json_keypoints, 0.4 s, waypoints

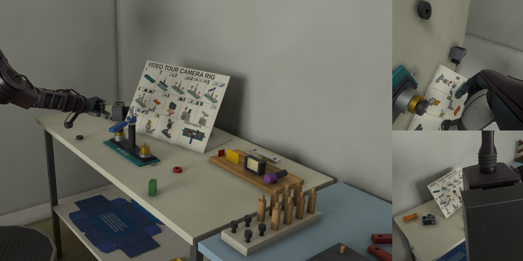R 496 1 116, 88 13 -45, -14 99 0, 25, tips 13 13 105, 13 66 105, 5 37 62, -8 34 55, -18 33 50. Base. Camera 595 -1591 636, 14 93 -34, 99 -14 3
{"arm": {"points": [390.1, -14.6, 170.4, 499.3, -21.8, 116.2, 492.9, 23.0, 116.2], "thumb": [12.5, 13.2, 104.6], "index": [12.9, 65.6, 105.0], "middle": [5.2, 36.7, 62.4], "ring": [-8.2, 33.8, 55.4], "little": [-18.2, 33.0, 50.1]}, "base": [0.0, 0.0, 0.000]}

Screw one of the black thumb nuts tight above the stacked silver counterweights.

{"arm": {"points": [384.8, 9.5, 128.6, 496.4, -17.1, 86.8, 498.0, 28.5, 86.8], "thumb": [12.7, 13.6, 104.5], "index": [12.9, 65.7, 105.0], "middle": [5.2, 36.7, 62.8], "ring": [-8.3, 33.9, 56.1], "little": [-18.1, 33.1, 50.1]}, "base": [-0.1, 0.0, 0.000]}
